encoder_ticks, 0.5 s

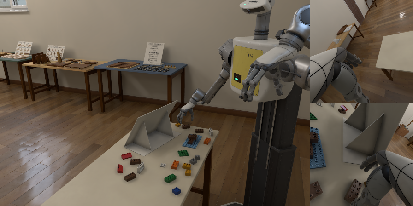R joints -47 52 -6 74 -20 22 65, 120 -657 69, 1 1 -100, 100 0 1, 87, tips 10 0 134, 26 102 136, 7 103 135, -11 44 71. L joints -3 83 48 139 93 -99 44, 401 449 667, 0 0 -100, -100 0 0, 104, tips 9 10 133, 25 -112 135, 6 -113 135, -11 -113 131. Torso joints 903. Base. Camera 940 1059 917, -29 -89 -34, -95 32 -2
1509,2642,1980,2888,1818,2301,2793,87,10,0,134,26,102,136,7,103,135,-11,44,71,2015,2992,2594,3632,3105,924,2548,104,9,10,133,25,-112,135,6,-113,135,-11,-113,131,903,0,0,2048

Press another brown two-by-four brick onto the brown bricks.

1544,2621,1971,2829,1833,2302,2787,87,11,0,134,26,103,136,7,103,135,-11,44,71,2015,2991,2594,3632,3104,924,2548,104,9,10,133,25,-112,135,6,-113,135,-11,-113,131,903,0,0,2048
